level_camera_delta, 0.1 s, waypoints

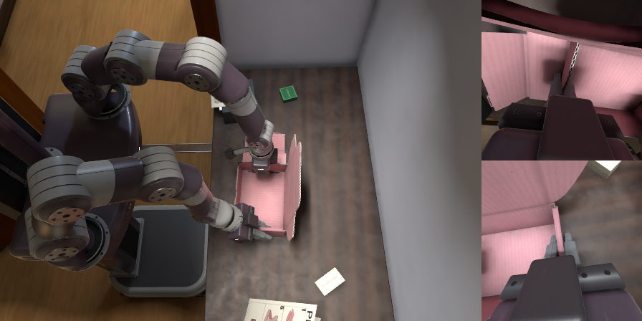R 3 1093 286, 67 74 -10, -8 -7 -99, 15. L -1 1105 490, 2 100 0, -8 0 -100, 6. Base. Camera 1119, -6 90 43, 100 6 0

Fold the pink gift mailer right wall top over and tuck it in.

R504502500499500498495 L504502500500500499494 B501499500
